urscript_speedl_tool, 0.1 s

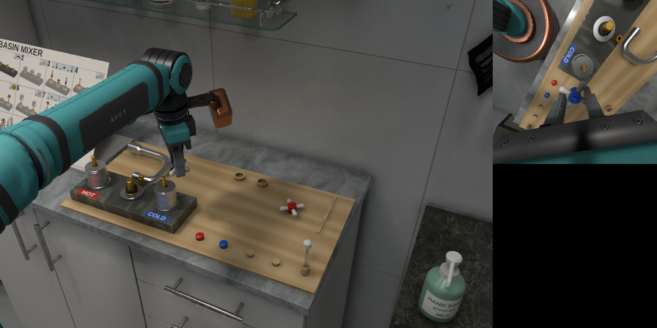R -157 617 854, 1 100 0, -35 0 94, 33. Base. Camera 779, -1 58 81, 100 1 0

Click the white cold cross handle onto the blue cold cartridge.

speedl(in_tool([0.064, 0.049, 0.043, 0.00, 0.00, 0.00]), a=5)
rq_move(255)
set_base([0.000, 0.000, 0.00])
